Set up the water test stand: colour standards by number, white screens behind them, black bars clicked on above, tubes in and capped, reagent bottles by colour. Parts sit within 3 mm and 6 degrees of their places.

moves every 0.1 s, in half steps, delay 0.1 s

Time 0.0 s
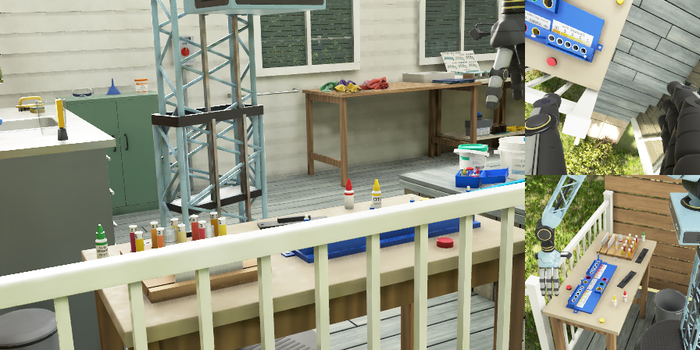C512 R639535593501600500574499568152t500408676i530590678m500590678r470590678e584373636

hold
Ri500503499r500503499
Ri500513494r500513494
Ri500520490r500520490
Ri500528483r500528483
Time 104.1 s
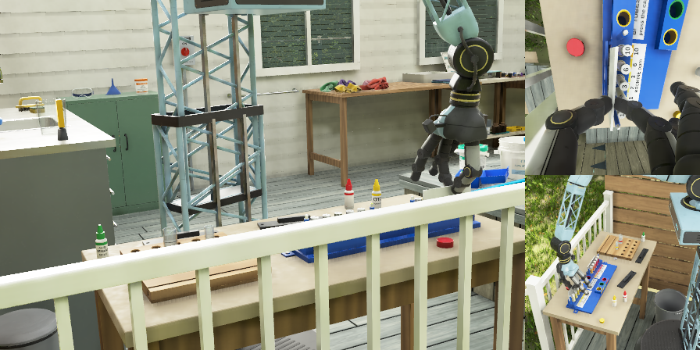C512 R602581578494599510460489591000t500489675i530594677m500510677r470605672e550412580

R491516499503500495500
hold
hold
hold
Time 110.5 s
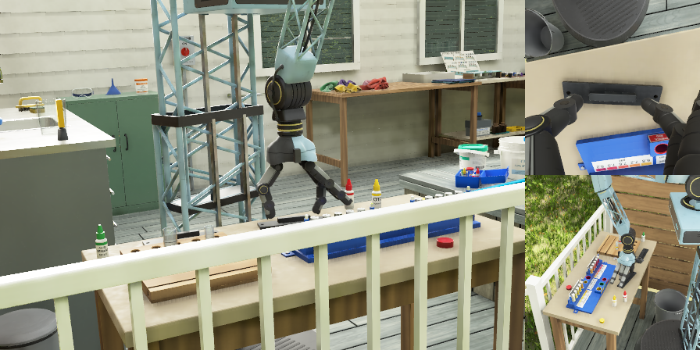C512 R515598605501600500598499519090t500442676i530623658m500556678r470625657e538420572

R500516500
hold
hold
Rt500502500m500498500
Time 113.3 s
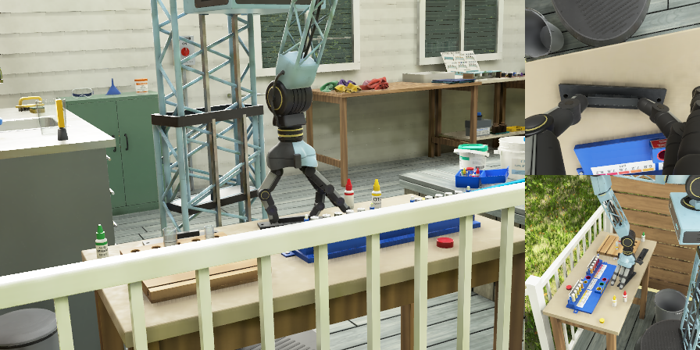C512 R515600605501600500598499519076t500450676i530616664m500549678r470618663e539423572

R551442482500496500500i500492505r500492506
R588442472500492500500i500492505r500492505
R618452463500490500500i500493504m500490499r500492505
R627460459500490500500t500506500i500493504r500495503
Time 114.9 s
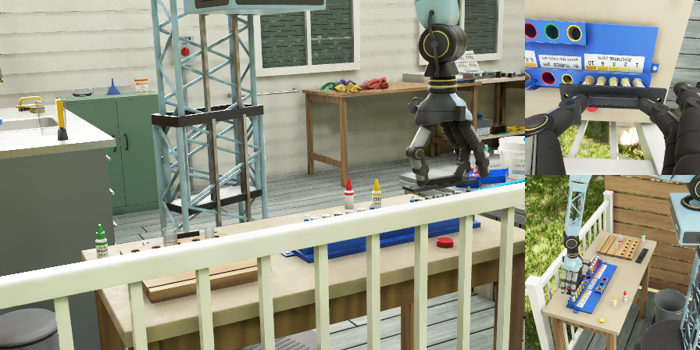C512 R596575579500600500591500541075t500451676i530599675m500549678r470595676e569394600

hold
R499500502
R500502500
R500506500
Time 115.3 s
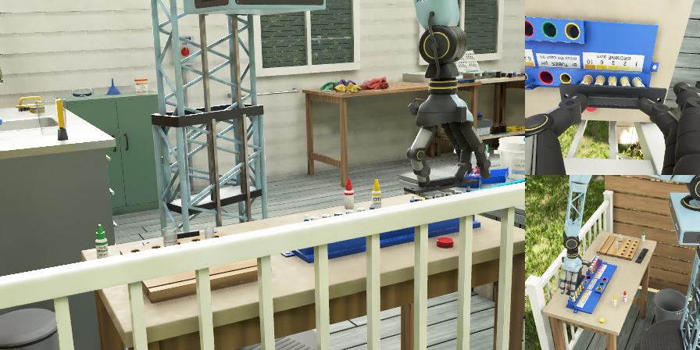C512 R596575579501600500591499541075t500451676i530599675m500549678r470595676e569395600

R497510501
R497514501
R498514499
R500514500
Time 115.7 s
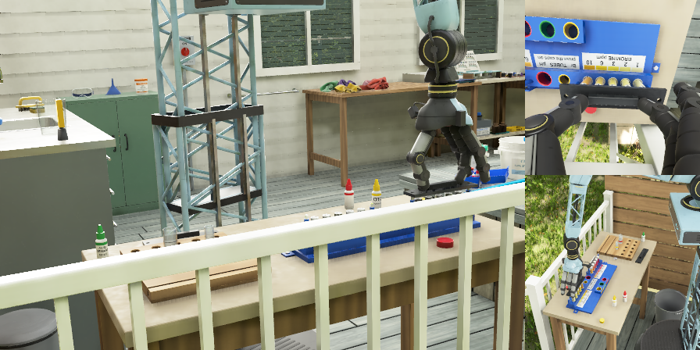C512 R596577579501600500591499541075t500451676i530599675m500549678r470595676e569397599

R500514500
R500516500
R500516500
R500522500
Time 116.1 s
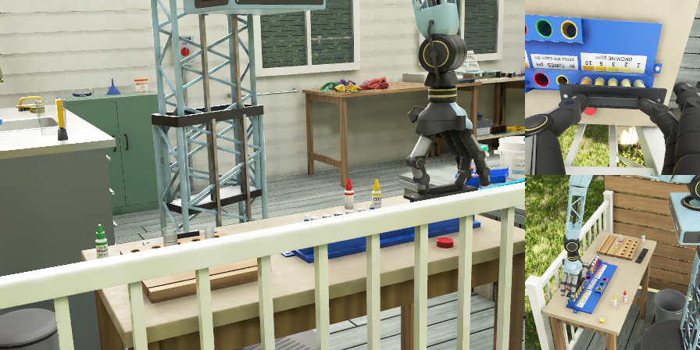C512 R596579579501600500591499541076t500451676i530599675m500549678r470595676e570399599

R500528500
R497532501
R499534502
hold
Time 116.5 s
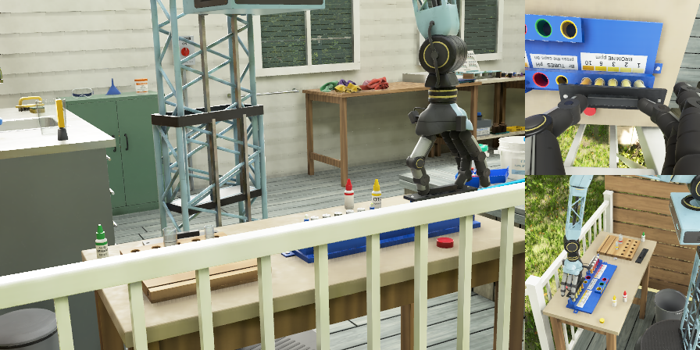C512 R596580579501600499591499541076t500450675i530599675m500549676r470595676e570400599

R497534501503500499500
hold
R497534501
R499532502t500505501i500499500m500493501
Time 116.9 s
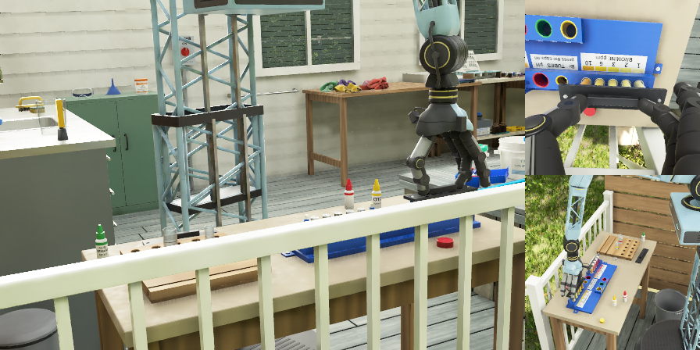C512 R596580579501600500591499541076t500450675i530599675m500549676r470595676e570400599

R499520502t500502500m500497500
R497506501t500499500i500501500m500501500
R497498501i500501500
R499488502t500498500m500501500e497490501
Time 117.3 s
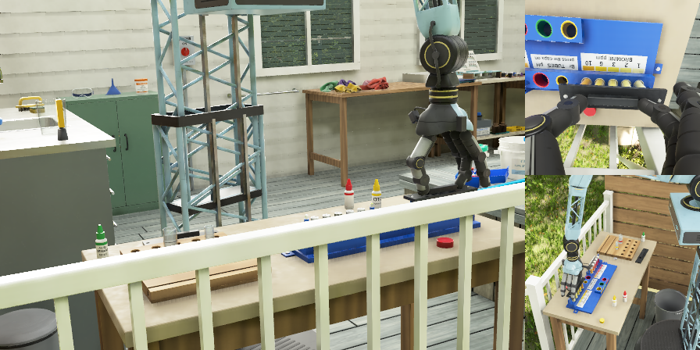C512 R596580579500600500591499541077t500450675i530599675m500550676r470595676e570399599

R499472502m500501500
R496462500t500496500i500501499m500503500r500502499
R471468498t500493500i500513492m500506501r500515492
R441480501t500491501i500516490m500509502r500517491
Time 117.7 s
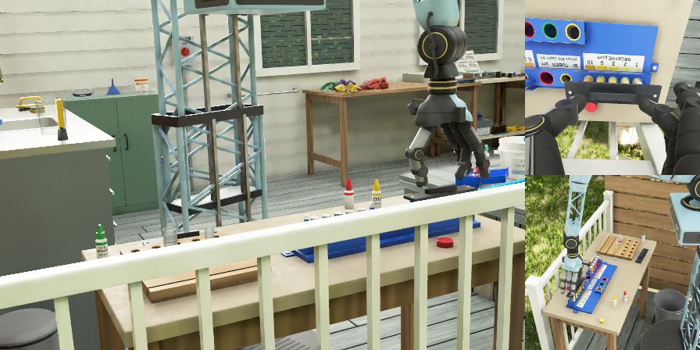C512 R595574579501600500591499541082t500447675i530599675m500552676r470596675e569395600

R406496503t500492501i500516489m500506501r500516490
R383506502i500514489r500515489
R369514503500502500500i500511491m500501500r500513490
R367512502r500509493
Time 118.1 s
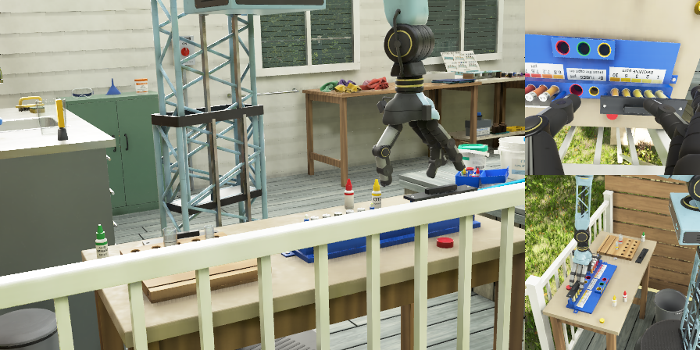C512 R575573579501600500591499541098t500438676i530619662m500559678r470617663e561390594

R366512503i500504497r500505496
R368512505502502501500
R368514505
R369514503500504500500
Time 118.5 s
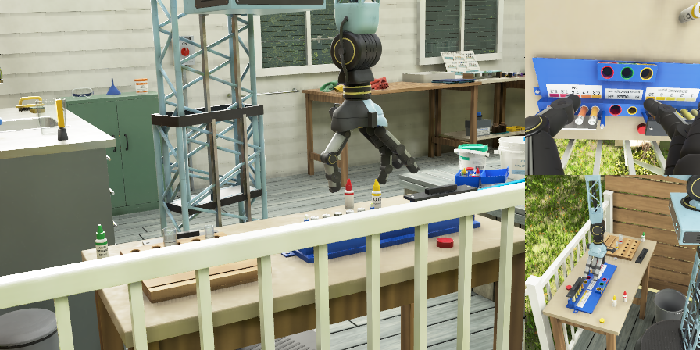C512 R547576580501600500592499539098t500439676i530625657m500559678r470624657e546391584

R369514503
R368514505
R368512505502502501500
R369512503e395518460
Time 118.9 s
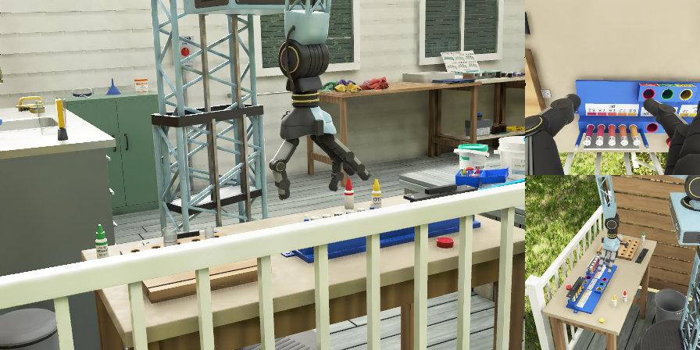C512 R519579581502600500592499538098t500439676i530624657m500559678r470624657e529394574

R369512503500502500500e390518464
R368514505499504502500e391520470
R368512505e390518476
R369512503500502500500e384518482
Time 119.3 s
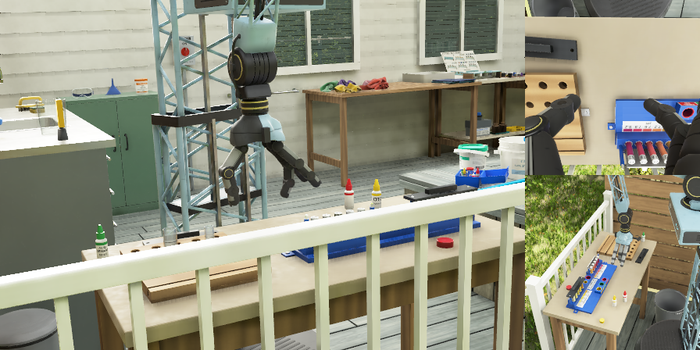C512 R492582581501600500593499536098t500438676i530624657m500559678r470624657e506398567

R368512505500502500500e375516488
R369516506e374518494
R373522503e380524500
R386530502500502500500
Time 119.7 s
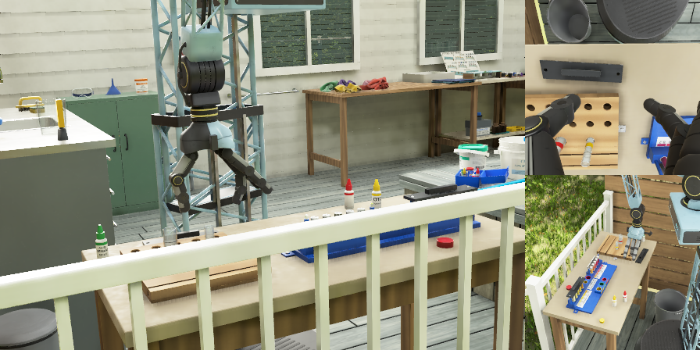C512 R464585582501600500594499535098t500438676i530624657m500559678r470624657e480401564

R422540503
R460542501
R488528500
hold
